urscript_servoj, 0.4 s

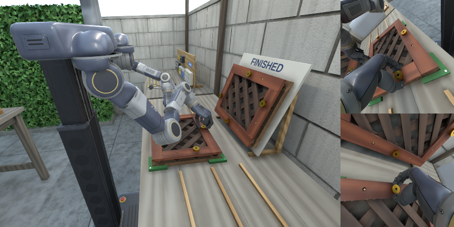R joints -21 41 -45 72 -10 -100 84, 486 75 69, 1 0 -100, 89 -46 1, 24, tips 7 27 123, 26 63 126, 7 67 126, -9 40 58, -22 41 53. L joints 90 77 -117 108 107 -56 -79, 305 255 68, 0 0 -100, -7 100 0, 37, tips 16 -21 124, 23 -73 126, 6 -73 125, -10 -40 66, -22 -39 60. Torso joints 632. Base. Camera 221 -696 536, 9 90 -43, 99 -12 -4
servoj([-0.3712, 0.7153, -0.7859, 1.2585, -0.1711, -1.7511, 1.4725]) # right
rq_move(192) # right
set_thumb([0.007, 0.027, 0.123]) # right
set_index([0.026, 0.063, 0.126]) # right
set_middle([0.007, 0.067, 0.126]) # right
set_ring([-0.009, 0.040, 0.058]) # right
set_little([-0.022, 0.041, 0.053]) # right
servoj([1.5708, 1.3505, -2.0435, 1.8915, 1.8699, -0.9821, -1.3829]) # left
rq_move(156) # left
set_thumb([0.016, -0.021, 0.124]) # left
set_index([0.023, -0.073, 0.126]) # left
set_middle([0.006, -0.073, 0.125]) # left
set_ring([-0.010, -0.040, 0.066]) # left
set_little([-0.022, -0.039, 0.060]) # left
set_torso([0.632])
set_base([0.000, 0.000, 0.0000])

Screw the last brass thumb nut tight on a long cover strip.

servoj([-0.0008, 0.5903, -0.9361, 1.5036, 0.1263, -1.3059, 0.6041]) # right
rq_move(151) # right
set_thumb([0.013, 0.020, 0.124]) # right
set_index([0.024, 0.076, 0.125]) # right
set_middle([0.008, 0.075, 0.125]) # right
set_ring([-0.009, 0.040, 0.061]) # right
set_little([-0.022, 0.041, 0.055]) # right
servoj([1.7259, 1.3747, -2.1475, 2.0362, 1.6555, -0.6876, -0.9432]) # left
set_middle([0.005, -0.073, 0.126]) # left
set_ring([-0.010, -0.040, 0.065]) # left
set_little([-0.022, -0.040, 0.059]) # left
set_base([0.000, 0.000, -0.0001])
